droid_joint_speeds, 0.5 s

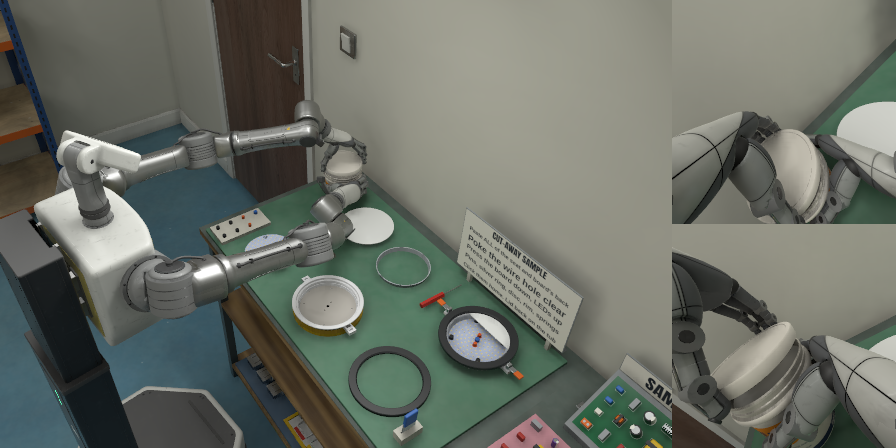R joints 78 20 -109 47 -33 -21 -136, 876 89 74, 40 84 -37, 90 -43 0, 104, tips 9 -9 132, 25 118 127, 7 116 134, -11 115 129. L joints 74 24 -48 58 52 -67 24, 871 82 146, 0 0 -100, -94 33 0, 104, tips 9 12 131, 26 -123 128, 7 -126 127, -12 -124 125. Torso joints 659. Base. Camera -268 -1188 1402, 49 56 -66, 75 -66 0

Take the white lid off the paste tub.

[0.00, 0.00, 0.00, 0.00, 0.00, 0.00, 0.00, 0.00, 0.003, -0.021, -0.003, 0.000, 0.018, -0.012, 0.000, 0.022, -0.008, -0.001, 0.013, -0.008, -0.25, 0.30, 0.10, 0.81, -0.23, -0.43, 0.60, 0.00, -0.001, 0.027, 0.001, 0.000, -0.014, -0.003, 0.001, -0.008, 0.000, 0.002, -0.005, -0.002, 0.000, 0.000, 0.000, 0.000]
